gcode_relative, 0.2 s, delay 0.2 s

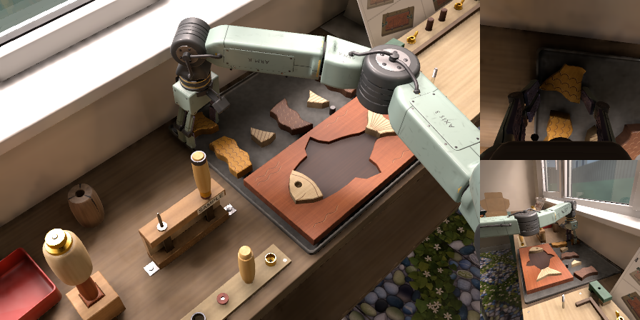R 798 349 31, 8 4 -100, 50 -86 0, 72. Base. Camera -25 446 876, 63 -14 -76, -29 -95 -7

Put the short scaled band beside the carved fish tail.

G91 G1 X0.0 Y-0.1 Z5.0 A0.0 B0.0 C0.0 S66.3
